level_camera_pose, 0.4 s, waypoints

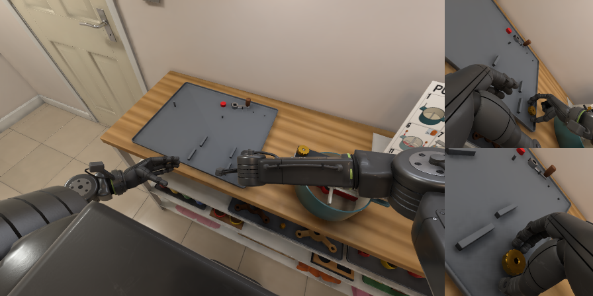R 72 572 325, 0 100 1, 16 -1 99, 42, tips 12 12 105, 20 66 106, 5 67 106, -8 34 55, -18 33 50. L -139 463 260, 99 3 -12, -10 -36 -93, 81, tips 13 10 103, 18 -89 104, 3 -90 105, -11 -90 102, -24 -88 86. Base. Camera 589, 0 81 59, 100 0 0
R518643331500600501516499599042t500500500i500500500m500500500r500500500l500500500 L465616315599503488490464407081t500500500i500500500m500500500r500500500l500500500 B500500500

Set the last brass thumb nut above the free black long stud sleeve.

R518643331500600501516499599025t501508500i500491500m501490500l499501500
